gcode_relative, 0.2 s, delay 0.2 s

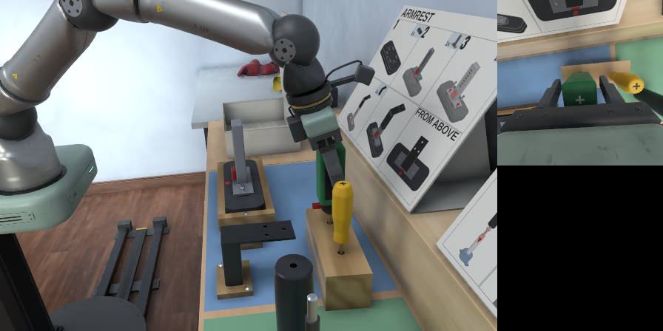R 698 -299 176, 28 -2 -96, -6 -100 0, 68. Camera 534 -879 485, 4 90 -44, 99 -8 -7

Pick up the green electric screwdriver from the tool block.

G91 G1 X0.0 Y0.0 Z0.0 A0.0 B0.0 C0.0 S13.0
